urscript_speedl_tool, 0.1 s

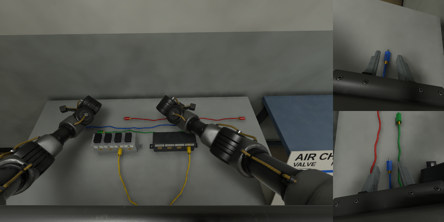R 128 729 448, 60 79 12, 19 0 -98, 42. L -487 730 434, -71 71 -1, -1 0 100, 37. Base. Head 0 55. Camera 788, 0 82 57, 100 0 0

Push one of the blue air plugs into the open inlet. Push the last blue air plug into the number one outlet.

speedl(in_tool([-0.011, -0.014, 0.068, 0.00, 0.00, 0.00]), a=5) # right
rq_move(180) # right
speedl(in_tool([-0.015, 0.012, 0.070, 0.07, 0.00, -0.06]), a=5) # left
rq_move(180) # left
set_base([0.000, 0.000, 0.00])
set_head([0.00, 0.00])
